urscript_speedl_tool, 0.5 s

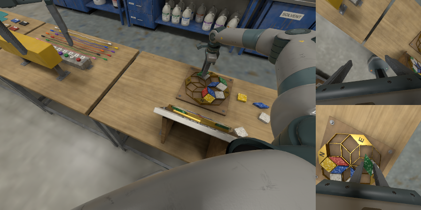R 309 654 685, -1 100 0, 13 0 99, 36. L -358 265 400, 0 100 0, 94 0 34, 128. Base. Head -20 57. Camera 734, 0 84 54, 100 0 0

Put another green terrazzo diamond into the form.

speedl(in_tool([0.031, 0.038, 0.021, 0.00, -0.01, -0.11]), a=5) # right
rq_move(254) # right
speedl(in_tool([0.000, -0.001, 0.000, 0.00, 0.00, 0.00]), a=5) # left
rq_move(0) # left
set_base([0.000, 0.000, 0.000])
set_head([0.00, 0.00])
